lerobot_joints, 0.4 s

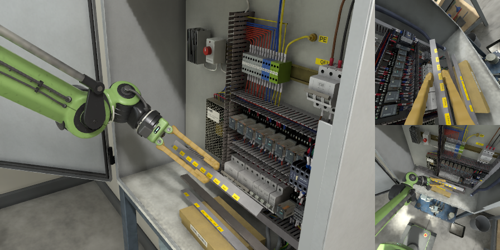R joints -6 8 129 -55 65 -52, 700 -118 214, 49 -69 -53, -73 1 -68, 21. Torso joints 178. Camera 274 -699 651, 49 77 -41, 84 -54 0
{"j1.pos": -6.2, "j2.pos": 7.9, "j3.pos": 128.6, "j4.pos": -54.5, "j5.pos": 64.9, "j6.pos": -52.0, "grip.pos": 22, "t1.pos": 177.7}

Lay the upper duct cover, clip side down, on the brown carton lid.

{"j1.pos": -6.1, "j2.pos": 14.4, "j3.pos": 129.8, "j4.pos": -48.1, "j5.pos": 77.2, "j6.pos": -65.4, "grip.pos": 0, "t1.pos": 177.7}
